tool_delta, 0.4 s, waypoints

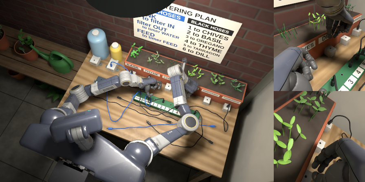R 305 1404 674, 2 99 14, 93 3 -37, 3, tips 15 38 124, 24 55 125, 6 55 125, -10 40 66, -22 39 60. L 95 1382 633, 42 81 -41, -75 5 -66, 26, tips 16 -18 107, 16 -76 107, 6 -44 74, -10 -41 66, -21 -39 60. Base. Camera 2372, -1 91 42, 100 2 0

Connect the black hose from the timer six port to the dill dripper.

R499501520500500501501t500500500m500500500r500500500l500500500 L495491501495498507501t500500500i500500500m500500500r500500500l500500499 B500500500
